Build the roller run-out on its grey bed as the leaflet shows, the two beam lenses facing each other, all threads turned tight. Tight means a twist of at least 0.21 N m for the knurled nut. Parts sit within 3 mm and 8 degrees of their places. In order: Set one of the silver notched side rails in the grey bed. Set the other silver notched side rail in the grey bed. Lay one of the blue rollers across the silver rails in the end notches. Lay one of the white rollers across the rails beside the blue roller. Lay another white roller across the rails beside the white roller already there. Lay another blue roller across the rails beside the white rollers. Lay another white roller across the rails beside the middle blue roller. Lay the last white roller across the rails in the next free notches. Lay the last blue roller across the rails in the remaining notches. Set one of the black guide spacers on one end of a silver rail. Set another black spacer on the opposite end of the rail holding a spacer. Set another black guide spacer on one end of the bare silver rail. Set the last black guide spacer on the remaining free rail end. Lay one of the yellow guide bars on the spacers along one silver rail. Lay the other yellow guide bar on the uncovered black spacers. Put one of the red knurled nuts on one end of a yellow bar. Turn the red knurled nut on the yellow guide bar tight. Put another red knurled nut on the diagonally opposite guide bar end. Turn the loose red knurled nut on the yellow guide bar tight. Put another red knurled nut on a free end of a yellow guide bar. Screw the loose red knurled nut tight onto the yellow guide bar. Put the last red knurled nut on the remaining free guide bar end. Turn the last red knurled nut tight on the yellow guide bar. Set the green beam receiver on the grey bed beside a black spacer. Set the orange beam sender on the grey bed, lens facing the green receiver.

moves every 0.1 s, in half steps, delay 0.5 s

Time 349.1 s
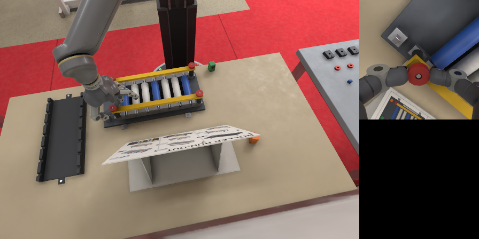C564 R431667341502600502560497580023t500475658i530595676m500522660r470594676e487540395

R498498502504454498500t500498500m500502500e478496505
R498498502510412496500t500497500m500503500
R500498500510394498500t500496500m500504500
R502500500508394500500i500504498r500504498
R502498500506394500500
R498498500502394500500t500500499i500514492r500515492e477478517
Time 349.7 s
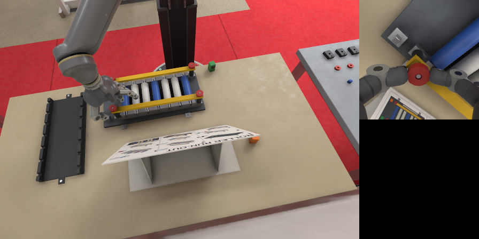C564 R431666341502600502557497582025t500474658i530595676m500522660r470594676e487540396

R498500500500394500500t500501500i500520488r500519489
R498500500500394500500i500519488
R500500500500396500500i500513491r500511493
R500500500500396500500i500507494r500508494
R500498500500396500500i500505496r500508494
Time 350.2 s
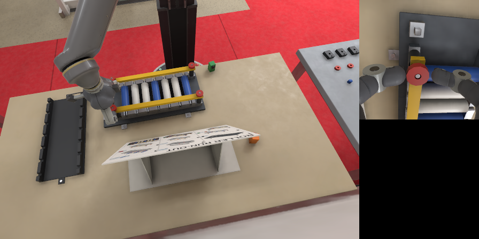C564 R430666341496599510467489594033t500470658i530598675m500527660r470597675e481538397

R500500500500394500500r500505496
R500500498500394500500e443484532
R500500500500394498500r500501499
R498498500500396498500r500501499
R500500500500396500500i500500499r500501499
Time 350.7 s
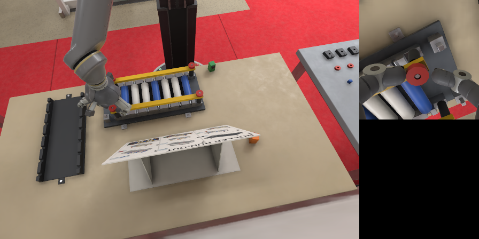C564 R430666341489599502403489520033t500471658i530621660m500527661r470618662e474531403

R502500498500396500500
R502500500500400498500i500501499
R500500500500402498500
R500500500500402500500e437524528
R502500500500406500500
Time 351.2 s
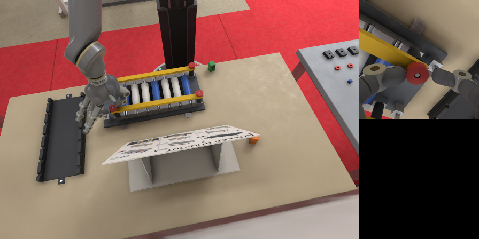C564 R430666340493599492433489427033t500471658i530624658m500527661r470623658e459528411

R500500500500408498500r500501500
R500502500502406500500
R500504502506400506500
R502502500508414510500
R502502500506454506500
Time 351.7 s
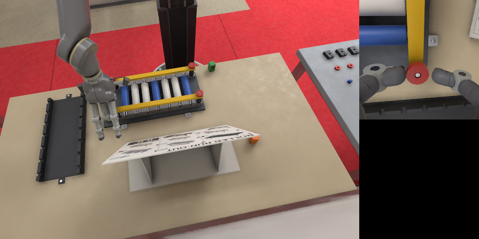C564 R431666340502599490524490403033t500471658i530625657m500527661r470624657e443531419

Rr500502498
R500500502500500500500
hold
hold
hold
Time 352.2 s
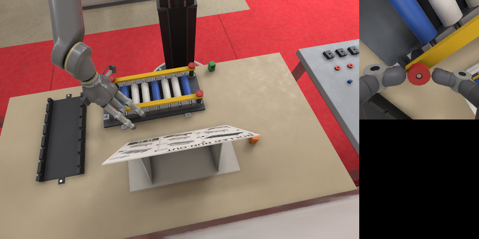C564 R431667340505600498590495458033t500471658i530624657m500527661r470623658e436538420

R500500500500504502500t500502500m500497500r500502498
R500500500500508504500t500505500m500494500
R500500500500508502500
R500500500500516500500t500504500
R500500500500548500500t500500499m500498498r500502498
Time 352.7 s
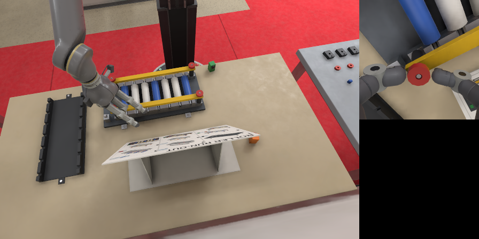C564 R431667340504600499593496463033t500471658i530624657m500527661r470623659e436538420

R500500498500582500500t500502498i500494505m500493496r500499500e518490491
R500500500500598500500t500504497i500493506m500489494r500495504
R498500500500602500500t500505497i500492506r500493506
R498498500500602500500t500506498i500492506m500490496r500494504
R498498500500604500500i500492506r500495503
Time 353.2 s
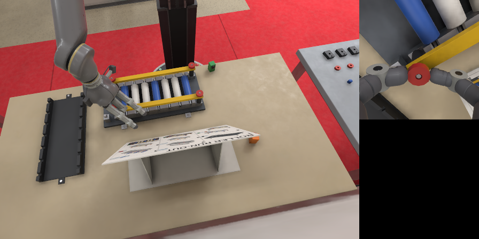C564 R431667340503600498589497455025t500474658i530624657m500523661r470622660e437537419

R498498500500606500500t500506498i500492505r500496503
R498498500500604500500i500492505r500492505e531492485
R500498500500604500500t500505498i500492505m500492497r500493504
R500500502500606500500i500492505m500493497r500497501
R500500500500606500500i500492505r500497501
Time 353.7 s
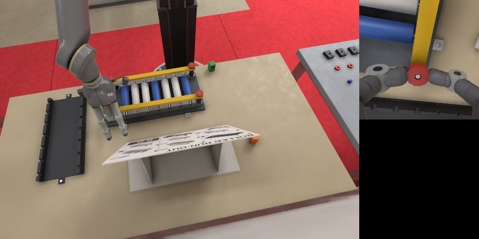C564 R430667340500600497520497402023t500474657i530616664m500520659r470613667e445534416

R500498500500604500500t500504498i500493503m500494497r500495502
R500498500500604500500i500496502m500494498r500493503
R500500500500604500500i500497501r500494503
R500500500500606502500i500497501m500495498r500495502e535504483
R500500500500606502500
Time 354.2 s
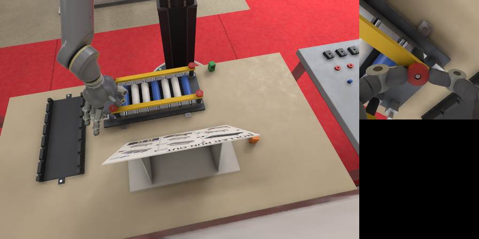C564 R430667340498600498427497432023t500474658i530603672m500520660r470603672e455531411

R500500500500606500500
R500500500500604500500
R500500500500604500500
R500500500500604500500
R500500500500606500500
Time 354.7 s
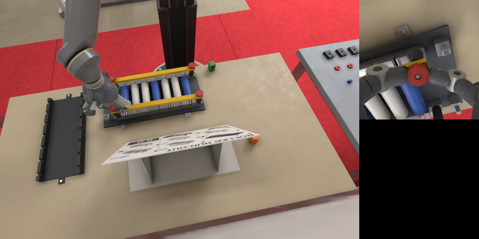C564 R430667341497600501407497537023t500474658i530595676m500521660r470595676e467532405

R500500500500606500500e529514485
R500500500500604500500
R500500500500602500500
R500498500500570500500
hold
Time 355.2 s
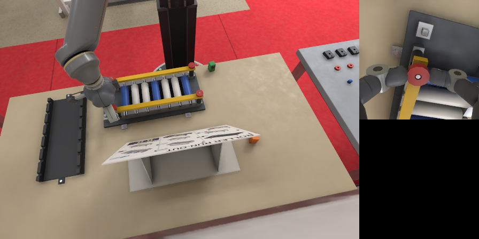C564 R430667341499600502472498596023t500474658i530594676m500521660r470594676e475534401

hold
Rt500503499
R498498500502488500500t500501499m500498499
R498496502506450498500t500499500m500501500
R498498502510410496500t500498500m500502500
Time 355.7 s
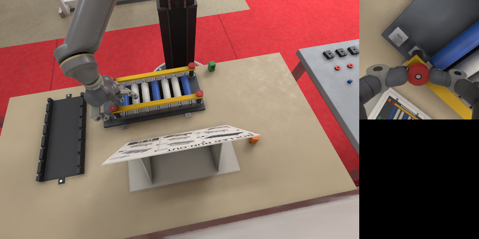C564 R431667341501600502559498581023t500474658i530594676m500521660r470594676e484538397

R498498502510394496500t500497500m500503500
R500498500508392498500t500496500m500503500e474494507
R502498500504394500500i500502499m500503500r500502499
R500500500502394500500t500499500i500507497r500507497
R500500500500394500500i500518490r500518490
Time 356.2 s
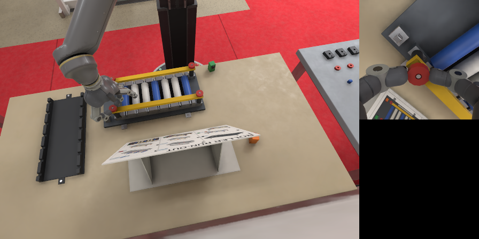C564 R431667341501600504545496589025t500474658i530594676m500522660r470594676e482538397

R498500500500396500500t500501500i500520488r500520488
R498500500500396500500i500518488r500519487e467476525
R500500500500394500500i500512491r500513490
R500498500500394500500i500509493r500508494
R500500500500394500500
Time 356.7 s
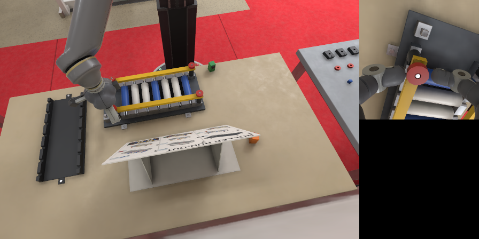C564 R430666341494599509447489584033t500470658i530596675m500526661r470596675e476536400

R500500500500396500500r500503498
R500500500500396498500i500502499
R500498498500398498500
R500500500500398500500e437504534
R500500500500400500500
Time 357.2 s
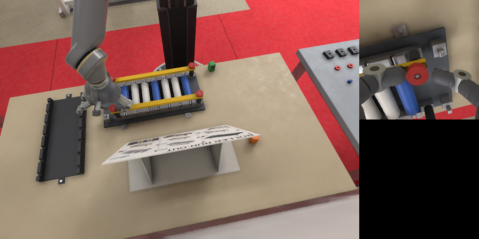C564 R430666341489599500401489497033t500471658i530621660m500527661r470621659e468530406

R500500500500404498500i500502498
R500500498500406498500
R500500500500408500500e443524528
R500500500500408500500
R500500500500408498500
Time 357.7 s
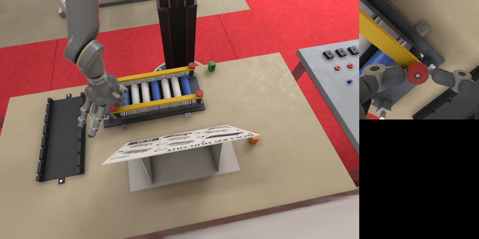C564 R430666340494599491450489414033t500471658i530623658m500527661r470625657e453528414

R502500500500408500500
R502504502504404506500
R502504500508408510500
R502502498506444508500
hold
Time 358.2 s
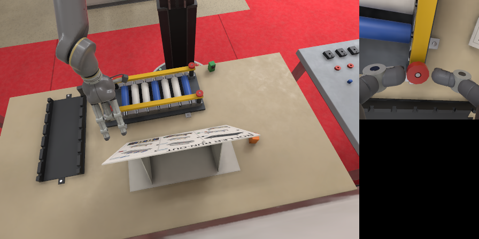C564 R430666340503599490538490408033t500471658i530623659m500527661r470625657e438534422

R500500502502498500500
hold
hold
hold
hold
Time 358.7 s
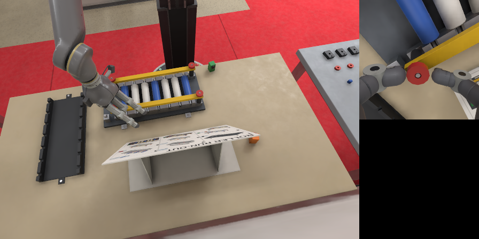C564 R431667340504600498592496462033t500471658i530623659m500527661r470625657e434539421

R500500500500504502500t500505500i500502498m500494499
R500500500500508502500
R500500500500510502500
R500500502500516500500t500499500m500499500
R500500500500548500500t500501499i500501499m500496498r500497502e522484489
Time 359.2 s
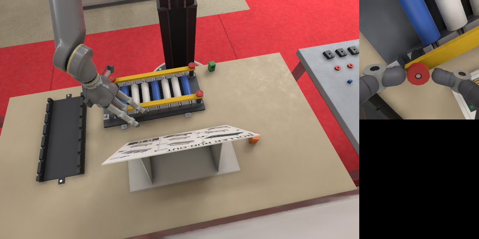C564 R431667340504600499593496463033t500471658i530623659m500527661r470625657e434540421

R500500500500582500500t500504498i500497502m500492496r500493506
R500498498500598500500t500505497i500493505m500490495r500493506
R498498500500602500500i500492506r500492506
R498498500500602500500t500507497i500495504m500490496r500492506
R498498500500602500500t500506498i500498501r500492506
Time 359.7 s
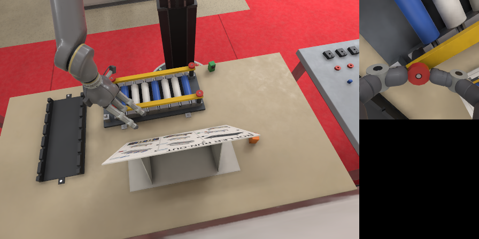C564 R431667340503600499589497455025t500474658i530622660m500523660r470625657e435539420

R498498500500606500500r500492505
R498498500500606500500r500492505
R498498502500604500500i500503498m500492497r500492505
R500498502500604500500t500505498r500492504e535494485
R500498502500604500500i500504497m500493497
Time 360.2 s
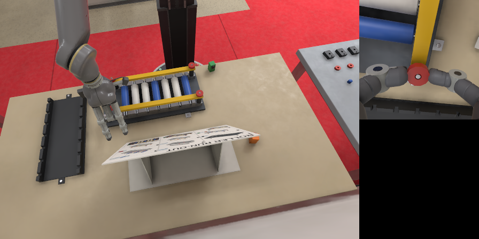C564 R430667340501600497520497402023t500474657i530609670m500521659r470614665e444534416

R500498502500606500500r500496502
R500498500500606500500t500504498r500495502
R500498500500604500500m500494497
R500498502500606500500
R500500502500606500500e533506483
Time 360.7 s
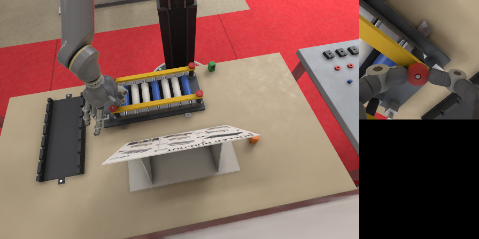C564 R430667340498600498427497432023t500474658i530604673m500521660r470602673e455531411

R500500500500604500500
R500498500500604500500
R500498500500606500500m500494498
R500498500500606500500
R500498500500604500500e529512485
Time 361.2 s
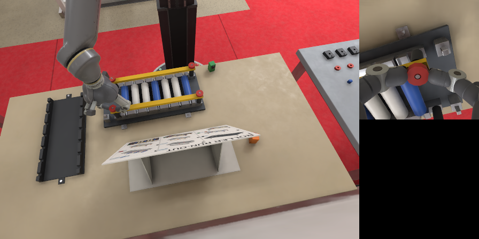C564 R430667341497600500404497527023t500474658i530602674m500521660r470595676e466531406

R500500500500604500500
R500500500500606500500
R500500500502602500500
R500500500500568500500
R500498500500526500500
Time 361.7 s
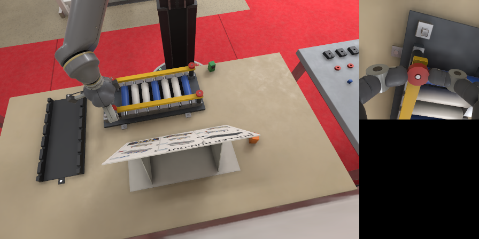C564 R430667341499600502473498596024t500474658i530602674m500521660r470595676e476534401

hold
Rm500494497
Rt500503499i500506497m500495498
R498498500500498500500t500501499i500502499m500498499
R498498500500492500500t500499500i500499500m500501500
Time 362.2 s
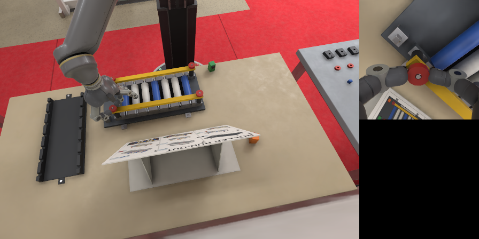C564 R431667341501600502559498581024t500474658i530602674m500521660r470595676e484538397

R500498502504458498500t500498500m500502500
R500498502508416496500t500497500i500498501m500503500e468498505
R500498500510396496500t500496500m500504500
R498498500508394498500i500504498m500504500r500505497
R500498500506394500500i500505497r500507497
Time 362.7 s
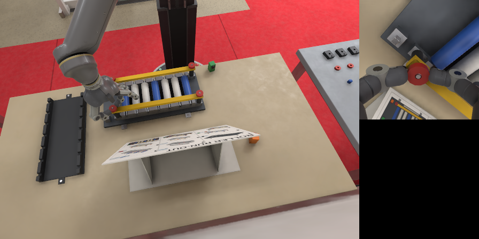C564 R431667341502600502560497580024t500474658i530605672m500522661r470595676e484538397

R500498500502394502500t500500501i500513491r500517491
R500500502500394500500t500501500r500519488e475478519
R498500502500394500500i500511492m500500499r500517488
R498500500500394500500i500511491r500513490
R502500498500396500500
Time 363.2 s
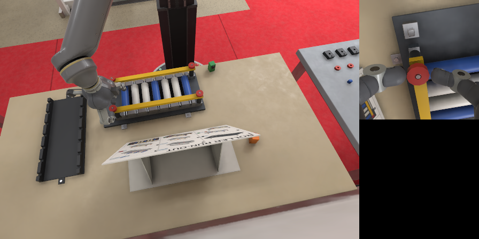C564 R430666341498600510479490597033t500470658i530604673m500527661r470597675e477537398

R500500498500396500500r500505497
R498498500500394500500i500504496
R498500500500394500500r500501499
R500500500500396500500i500504496r500501499e443490534
R500500498500398500500i500503497
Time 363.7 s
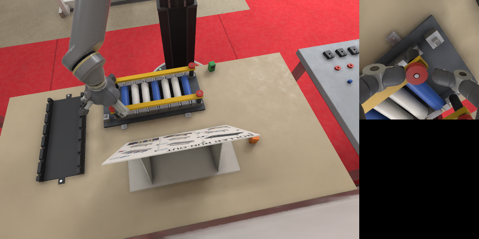C564 R430666341490599504409489541033t500471658i530619662m500527660r470619661e472532403

R500498500500400498500
R502500500500400498500
R500500500500404500500i500503497
R500500500500406500500
R500500500500408498500e437524530
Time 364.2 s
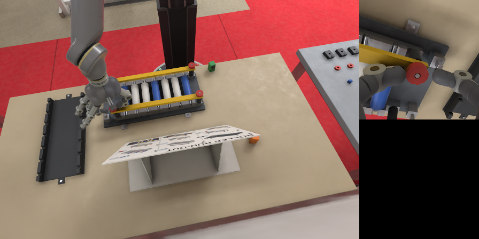C564 R430666340491599493424489436033t500471658i530621660m500527660r470624657e457528412

R500500500500408498500i500503497
R500500500500408500500
R502500500500408500500i500503497
R502502500504404504500i500507494
R500504500508402510500e490526490
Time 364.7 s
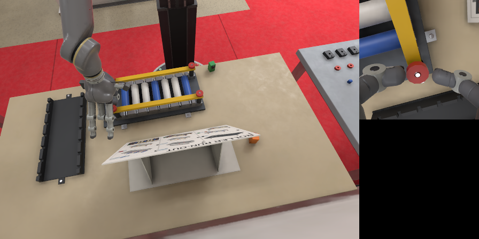C564 R430666340499599489499489401033t500471658i530619662m500527660r470624657e445530418

R502504500508436508500i500508493
R502502500502478504500i500503497
hold
hold
R500500500502504502500t500503500m500497500
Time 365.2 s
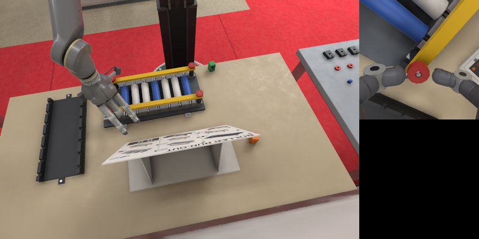C564 R431666340507600494578491438033t500471658i530618663m500527660r470624657e434537423

R500500500502508502500t500505500m500495500
R502500500500510502500
R502500500500516500500t500504500m500496500
R500500500500548500500t500498500m500499500e527486485
R500500498500584500500t500500499i500497502m500496498r500498502
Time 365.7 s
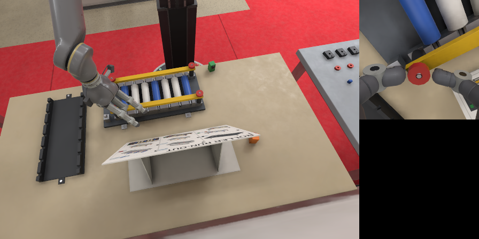C564 R431667340504600498593496463033t500471658i530625657m500527660r470624657e433539421

R500498498500598500500t500503498i500493506m500492496r500493506
R498500500500600500500t500506497i500493506m500490496
R498498500500602500500i500492506m500492496r500492506
R500498502500604500500t500507497i500492506m500490496r500492506
R500498502500604500500i500492506r500492506
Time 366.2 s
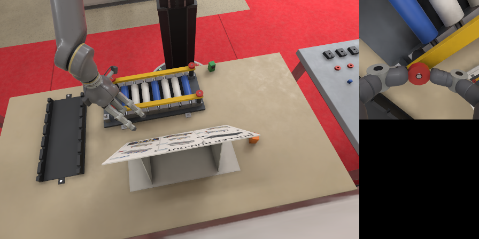C564 R430667340502600498583497444025t500474658i530625657m500523660r470624657e437537420

R498498500500604500500i500492505r500492505
R500498500500606500500i500492505r500492505
R500498500500606500500i500492505m500491497r500492505
R500498500500604500500i500492505r500492505
R500498500500604500500t500506498i500492504m500492497r500492504e535498483
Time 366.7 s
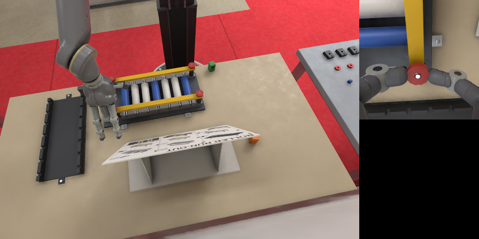C564 R430667340500600497500497400024t500474657i530615665m500521659r470615665e446533415

R500498500500606500500
R500498500500606500500t500505498m500493497r500496502
R500498500500604502500i500497501r500497501
R500498500500604502500r500497501
R500500500500604500500m500494498e531508483
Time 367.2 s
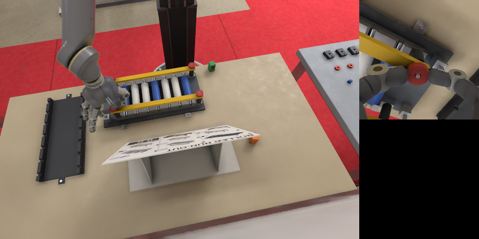C564 R430667341498600499415498448023t500474658i530603673m500521660r470603673e458531410

R500500500500604500500
R500500500500606500500
R500500500500606500500t500504498m500494497
R500498500500606500500
R500500500500606500500e527514485
